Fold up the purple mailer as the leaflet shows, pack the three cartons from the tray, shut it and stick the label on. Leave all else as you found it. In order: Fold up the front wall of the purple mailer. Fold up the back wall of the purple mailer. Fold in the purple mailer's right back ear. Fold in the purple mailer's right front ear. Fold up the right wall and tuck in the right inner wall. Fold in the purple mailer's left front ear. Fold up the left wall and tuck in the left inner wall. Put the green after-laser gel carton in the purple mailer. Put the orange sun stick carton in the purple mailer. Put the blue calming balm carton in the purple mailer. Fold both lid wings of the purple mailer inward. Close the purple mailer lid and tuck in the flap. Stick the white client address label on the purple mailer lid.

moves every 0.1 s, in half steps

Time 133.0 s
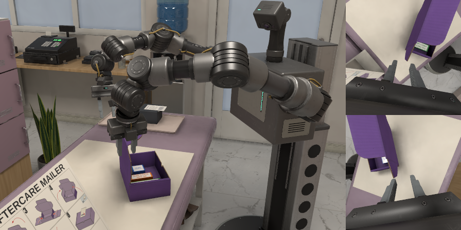C521 R438630578509595469404500471037e488557633 L467628497491596528591497541034e540552476

B487500500
B479500500
B480500499
hold
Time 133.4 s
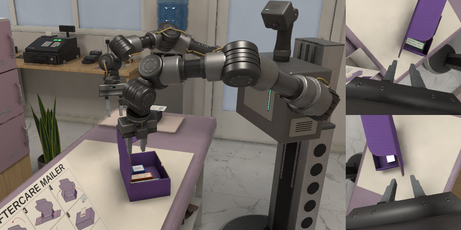C521 R446629580509595469404500471037e495557635 L475627499490595528591497541034e547552478

hold
hold
hold
hold
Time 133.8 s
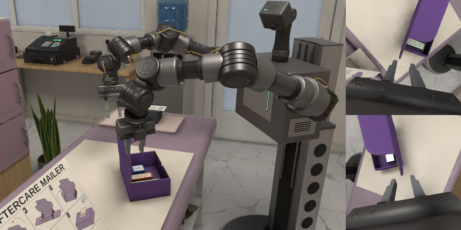C521 R444630580509595469404500472037e496557635 L473629499491595528591497541034e547552478

hold
hold
hold
hold
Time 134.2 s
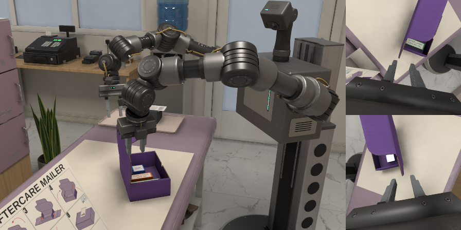C521 R445630580509595469404500471037e496557635 L473628499491596528591497541034e547552478

hold
hold
hold
hold
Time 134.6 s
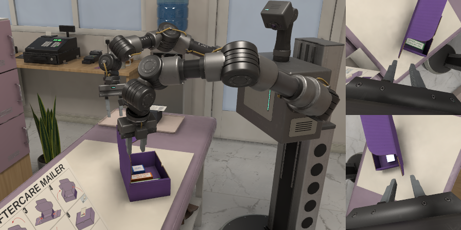C521 R445630580509595469404500471037e496557635 L474628499491596528591497541034e547552478

R503516495 L494520504501504503500
R507532490 L489538510501510503500
R506544487499500502500 L485550513502512505500
R504544486 L483552512502512505500
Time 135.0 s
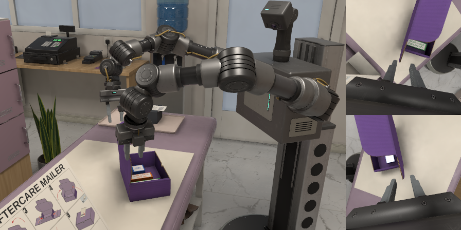C521 R446636578509595469404499471037e494560636 L471635500490595530594499535034e545556478

R506544487 L483552512502512505500
R508538488 L486548511500512504500
R506526492 L492532507
hold
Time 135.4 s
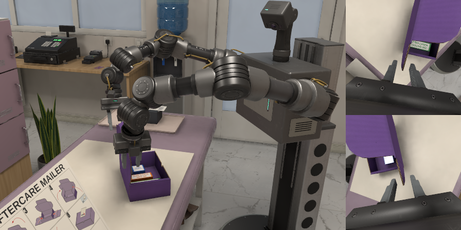C521 R447643576509595469404499471037e493564636 L469643502490595530596501529034e542562479

L500502500
R502500501500500500463 L500498500502500501466
L500500500
hold
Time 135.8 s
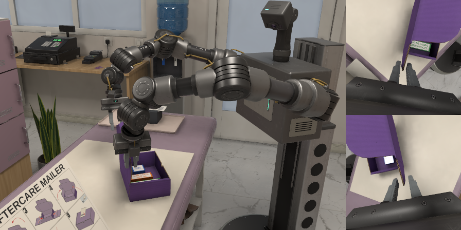C521 R447643576509595469404499471020e493565636 L469643502489594531596501529010e542562479

hold
R500498500
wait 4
L502498501
hold
R502498501
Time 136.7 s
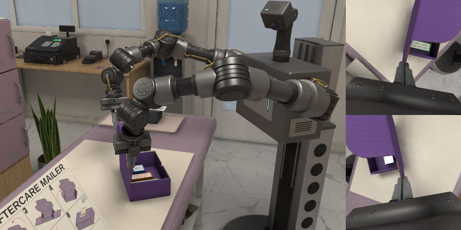C521 R447643576509595469404499471002e493565636 L469643502489594531596501529002e542562479

L502498501
hold
hold
R508500502499516502506 L507500503500484500506
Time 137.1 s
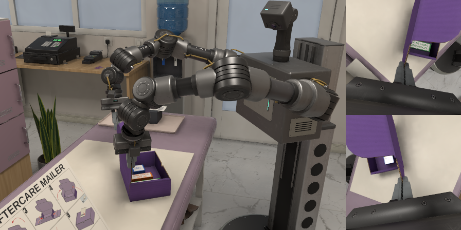C521 R447643576508595469404499472002e493564636 L469643502489594531595501530002e542562479

R514500502499532502500 L514500507499468502500
R521500503497542501500 L520500509499460502500
R521500501497542501500 L519500511501460503500
R521500501497542501500 L516502512502458501500
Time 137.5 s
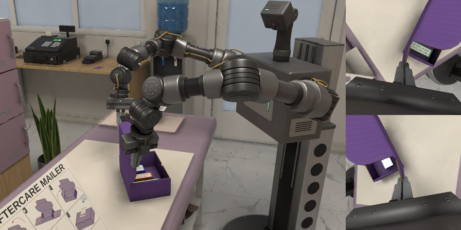C521 R451643577498595467400497499002e492565646 L472643504480594526584503554002e547562471

R521500499497542501500 L515500514502458501500
R521500497497540501500 L515502514502458501500
R520500496497540501500 L515502514504458502500
R520502494497540501500 L515502516504460502500
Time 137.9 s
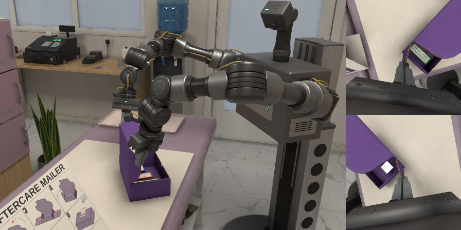C521 R454643577487594468404496527002e492566652 L475644506472594520565504576002e550562467

R519502493496542500500 L512502517502460501500
R520502492496542500500 L511502519502458501500
R518502491497542501500 L511502519504458502500
R519502489497540501500 L509502518504460502500
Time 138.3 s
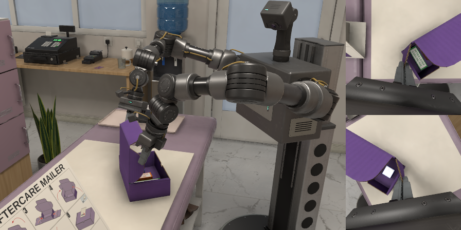C521 R458643575478593471416496553002e492567653 L478644509465593512541504591002e550562466

R517502488497542501500 L508502520504460502500
R517502488497542501500 L507502519502458501500
R515502487497540501500 L506502520502458501500
R515502487497540501500 L504502520504460502500e484492530
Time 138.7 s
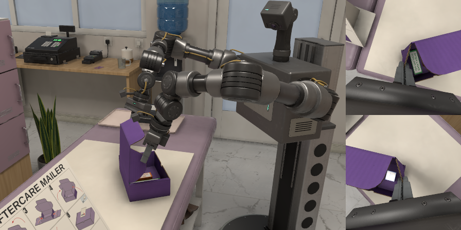C521 R461644573469592477434497575002e492567648 L479644513462592502513503599002e548562469

R514502485496542500500 L504502520504460502500
R512502484496542498500 L502502519504460502500
R512502484496540498500e504486453 L501502521504458502500
R510502483497540501500e511472450 L500502520503458504500
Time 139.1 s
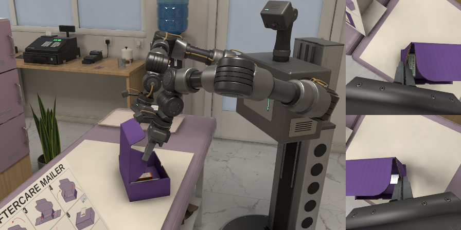C521 R463644570463592484458499591002e492566641 L479644516461592493485501599002e544561476

R511502485496540503500e511474448 L500504520503460504500
R513508491495530511500e509484462 L506508516501470512500
R518514495491520520500e508488475 L514514513497482521500
R525520503490510531500e507490477 L523522513492492531500
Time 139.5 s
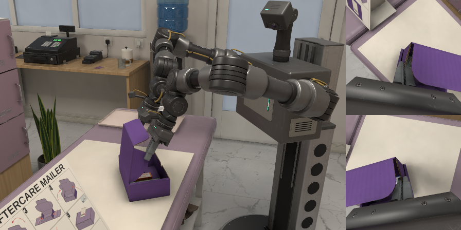C521 R466646568452587487476501597002e494562633 L481646519453587484467499594002e541561482

R528526507488504534500e505498471 L526526510490496535500
R527528508489500537500e505502456 L526530510489500537500e482514533
R527532508489500537500e514500429 L527532508489500537500e475506557
R525532508489500537500e524506398 L527534508489500537500e470506587
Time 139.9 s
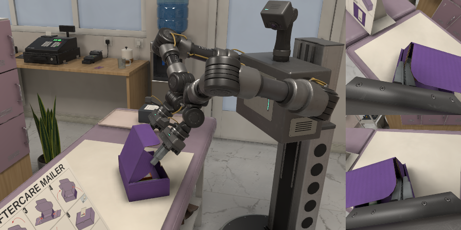C521 R471651570431570481476503597002e496561624 L486651521432570477466498594003e538563488

R522532506490500535500e538510374 L523532507490500535500e467508613
R514520502493500523500e532510405 L515522505493502523500e477508586
R506508501e519504451
R502500501502500501500
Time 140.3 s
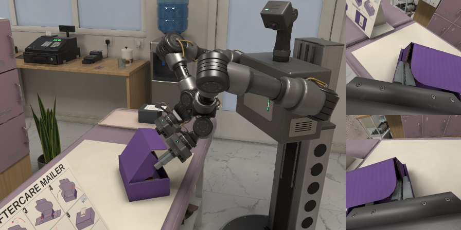C521 R474655571422558478476504597002e501563606 L488655522423558475468497595002e533564504

R500500500
hold
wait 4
L502502501501500498512
Le502490510
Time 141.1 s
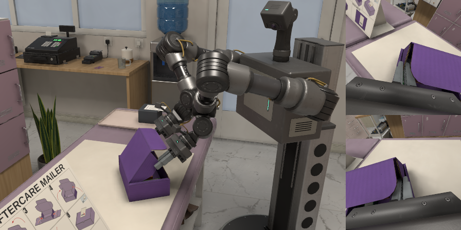C521 R473655571422559479476503597002e501563606 L488655522423559475467497594012e533564504

L502500501
hold
hold
Le501492512
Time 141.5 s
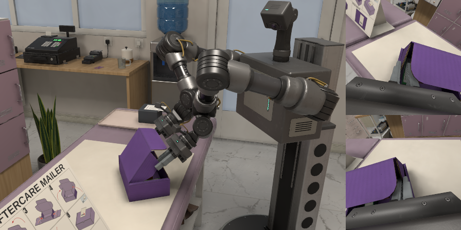C521 R473654571422559479476503597002e501563607 L488655522423559475467497594015e533563506

L512490503
L532474511
L543462503502494496500e517448539
L542464478504482486500e529428518
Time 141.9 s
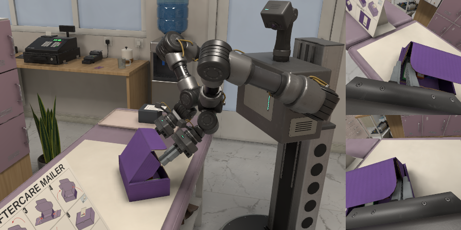C521 R473654571422559479476503597002e501563606 L494650522425560474465497594014e535557511

L530470459509472480503e536430475
L521474455516470476500e536446438
L512478466520474476508
L505478480526478477500
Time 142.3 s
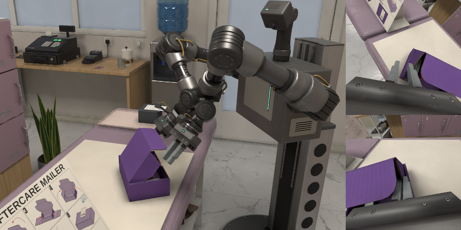C521 R473654571422559479476503597002e501563607 L498645515440574469448494585022e541545503

L499478493530480479506
L496476498532480480500
L495476497532480480506
L495478497532480480500
